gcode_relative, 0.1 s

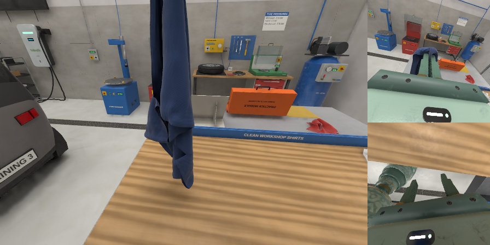R 354 -404 1111, -2 0 -100, 34 -94 -1, 59. L 565 86 1620, 100 -2 -8, -2 -100 0, 5. Base. Head 6 29. Camera 145 9 1435, 87 9 -48, 10 -100 0

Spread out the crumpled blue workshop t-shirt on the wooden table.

T1 G91 G1 X-0.2 Y-0.1 Z9.2
T2 G91 G1 X0.0 Y0.0 Z0.0 A0.0 B0.0 C0.0 S2.3
